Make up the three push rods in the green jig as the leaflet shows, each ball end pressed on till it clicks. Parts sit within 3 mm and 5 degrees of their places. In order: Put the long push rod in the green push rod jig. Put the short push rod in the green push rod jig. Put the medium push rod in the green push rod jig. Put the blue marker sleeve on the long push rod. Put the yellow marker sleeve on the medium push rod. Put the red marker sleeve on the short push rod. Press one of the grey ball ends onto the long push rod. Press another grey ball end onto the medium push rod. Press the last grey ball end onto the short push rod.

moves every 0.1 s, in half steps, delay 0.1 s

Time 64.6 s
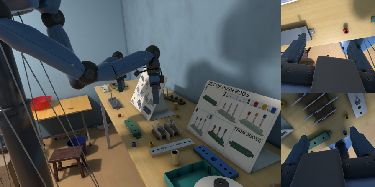C518 R509591491500600500494500400094e438541455 L455603592500600500494500400094e397569542

hold
E508490
E526465
E549433
E566410
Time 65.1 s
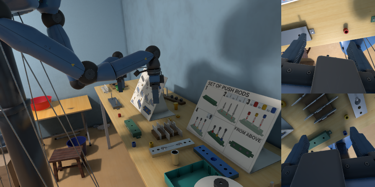C518 R509591491500600500494500400094e438541455 L455603592500600500494500400094e397569542

E570405
E557422
E535452
hold
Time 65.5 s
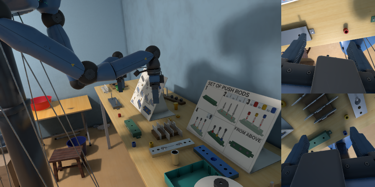C518 R509591491500600500494500400094e438541455 L455603592500600500494500400094e397569542

hold
hold
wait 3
E495504
E475522
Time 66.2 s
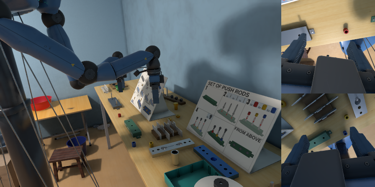C518 R509591491500600500494500400094e438541455 L455603592500600500494500400094e397569542

E445549
E419573
E408582
E420571
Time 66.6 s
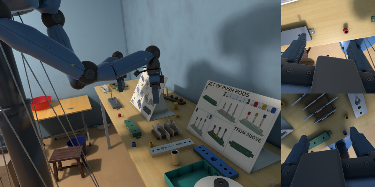C518 R509591491500600500494500400094e438541455 L455603592500600500494500400094e397569542

E450545
hold
hold
hold
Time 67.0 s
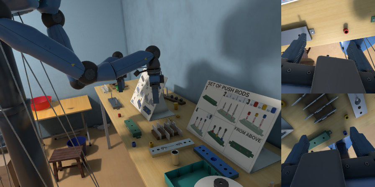C518 R509591492500600500494500400094e438541455 L455603592500600500494500400094e397569542

hold
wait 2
R500498500 L500498500
R500488500e500488500 L500488500e500488500
R500474500e500474500 L500474500e500474500
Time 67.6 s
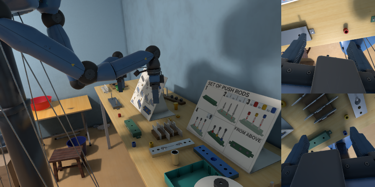C518 R509591491500600500494500400094e438541455 L455603592500600500494500400094e397569542

R500466500e500466500 L500468500e500466500
R498472499e500472500 L498472499e498472499
R498486499e500486500 Le498486499
hold
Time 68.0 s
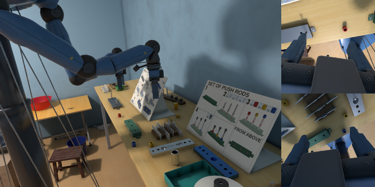C518 R509584492500600500494500400094e438534455 L455597592500600500494500400094e397563542

hold
hold
L500498500
hold
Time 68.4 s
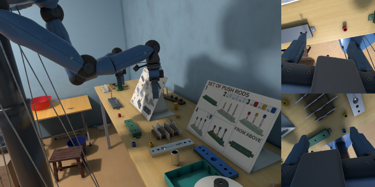C518 R509585491500600500494500400094e438534455 L455597592500600500494500400094e397562542

L495506507500496500500
L491514516500492500489
L479510537500486500500
L469504556500482500478
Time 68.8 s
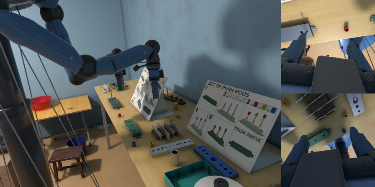C518 R509584491500600500494500400094e438534455 L453599596500600500500500400094e397562543

L460500572500478500500
L453500582500476500470
L451500588500476500500
L451500588502474501488
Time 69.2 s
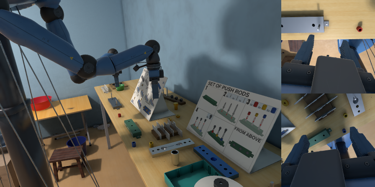C518 R509584491500600500494500400094e438534455 L444599611500600499516499401060e398561548

L451498586502474501500
L451498586502476501491
L454500580502476501500
L460500572502478501496
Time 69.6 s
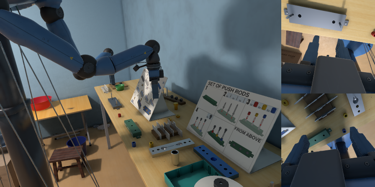C518 R509584491500600500494500400094e438534455 L433599630500600500535500406040e399559559

L470500554500484500500
L480498535500490500500
L490498518
L498498504502498501500
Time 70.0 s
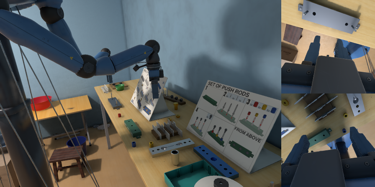C518 R509584492500600500494500400094e438534455 L427599641500600499545499410036e399556567

L500498500
hold
hold
B503504499
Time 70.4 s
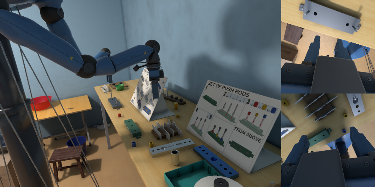C518 R509584491500600500494500400094e438534455 L427599641500600500545500411036e399555568

B508513496
B515522493
B521530490
B526537488
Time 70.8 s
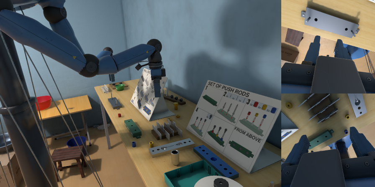C518 R513584495500600500493500400094e442534459 L433598646500600501544500410036e403555572

B529543486
B532547485
B534549485
L499498497 B534549485
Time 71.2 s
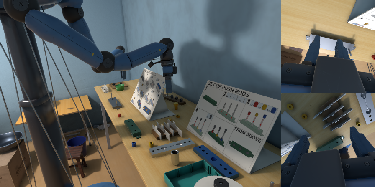C518 R530585508500600500488500401094e455534474 L456599662500600500540500408036e421555588

B532547485
B529543485
B526537487
B522531490
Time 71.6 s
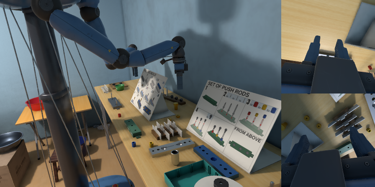C518 R546585520500600500484500401094e470534489 L480600677500600500535500406036e442555605

B516524493
B509514496
hold
hold
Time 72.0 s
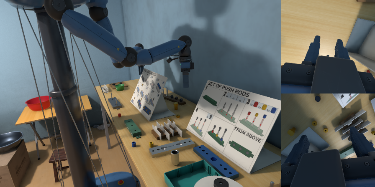C518 R554585525499600500482500402094e479534497 L491600683500600500534500406036e453555613

hold
hold
hold
hold
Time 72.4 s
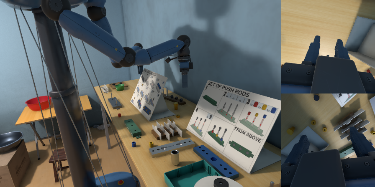C518 R552584523500600500482500402094e478534497 L489599682500600500534500406036e453555613

hold
hold
hold
R495500496
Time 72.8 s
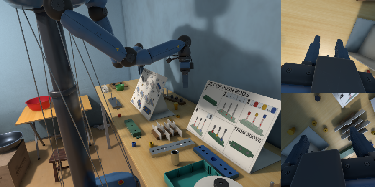C518 R553585524500600500482500402094e479534497 L490599683500600500534500406036e453555613

R489510495500498500500
R479524492500496500500
R474540488500492500500
R476550482500488500500
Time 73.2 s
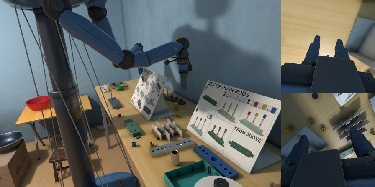C518 R550588523500600500484500401094e476537496 L490599682500600500534500406036e453555613

R494546479500486500500
R519538479500486500500
R545526482500488500500
R560514489500490500500
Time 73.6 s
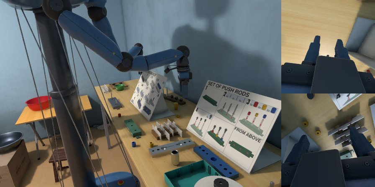C518 R553599518500600500496500400094e477537494 L489599682500600500534500406036e453555613

R552504495500492500500
R533500495501496498500
R516498496501498498500
R502498499
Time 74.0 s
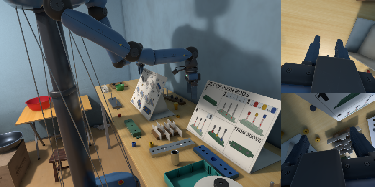C518 R561600517500600500499500400094e485528494 L490599683500600500534500406036e453555613

hold
hold
B500500501
B495497511
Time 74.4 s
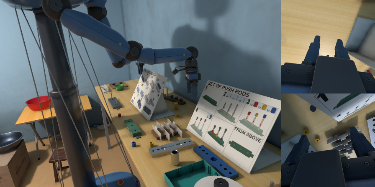C518 R561599517500600500500500400094e485527494 L489599682500600500534500406036e453555613

B488493525
B484490533
B486491528
B492496515
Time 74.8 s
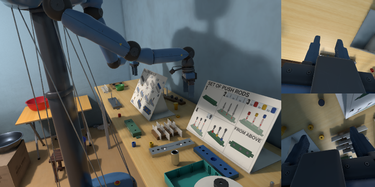C518 R556600527500600500507500400094e483527498 L473599686500600500541500409036e443555614

hold
hold
hold
hold
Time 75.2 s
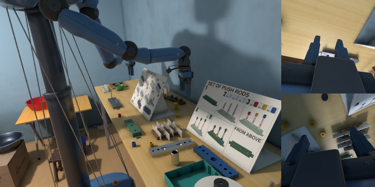C518 R555600529500600500509500400094e481527499 L469599687500600500542500409036e438556614

hold
hold
hold
hold
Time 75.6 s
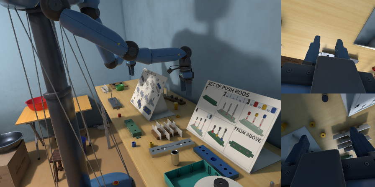C518 R554599529500600500509500400094e481527499 L468599687500600500542500409036e438555614

hold
L522502494500496500500
L540500486500492500500
L556498477500488500500
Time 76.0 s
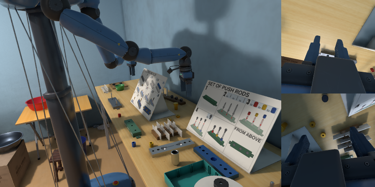C518 R555600529500600500509500400094e481527499 L472599686500600500544500410036e439555614

L572498471500484500500
L584500467500480500500
L593500466500480500500
L596500465500480500500
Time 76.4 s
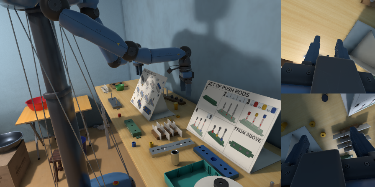C518 R555599529500600500509500400094e481527499 L491599679499600500557500418036e447554614

L596500465500480500500
L591500465500480500500
L590500465499480497500
L586508468499482497500
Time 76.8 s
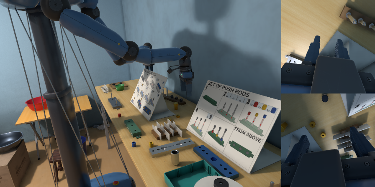C518 R555599529500600500509500400094e481527499 L513600672499600500569500428036e458550614

L578518471500484500500
L558538478500488500500
L538554485501492498500
L517548494
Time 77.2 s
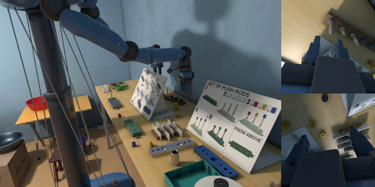C518 R555599529500600500509500400094e481527499 L526608667499600500576501435036e466545615

L503534499
L497516501
hold
hold
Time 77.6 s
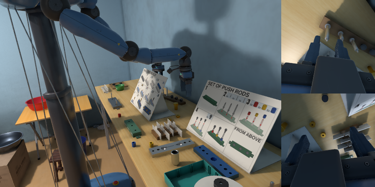C518 R555599529500600500509500400094e481527499 L527612667499600500576500435036e466545615

hold
L496514499500498500500
L494530498500498500495
L496542499
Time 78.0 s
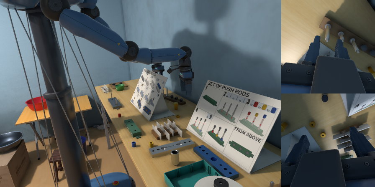C518 R555599529500600500509500400094e481527499 L526616666500600500577500436036e466545615

L498548499500500500490
L500550500
L500550500
L500540500
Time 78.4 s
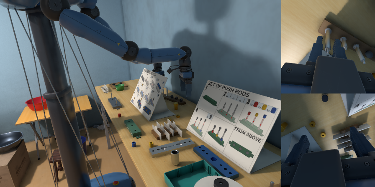C518 R555599529500600500509500400094e481527499 L526626666499600500577500436026e468543617

L500526500
L500512500501500498500
L498502499501500498497
L498500499
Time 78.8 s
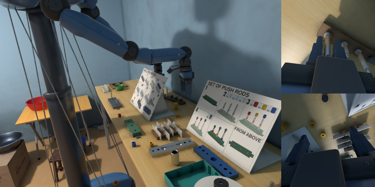C518 R555599529500600500509500400094e481527499 L526631666500600500577500436026e470540619

L500500500500500500474
hold
hold
hold
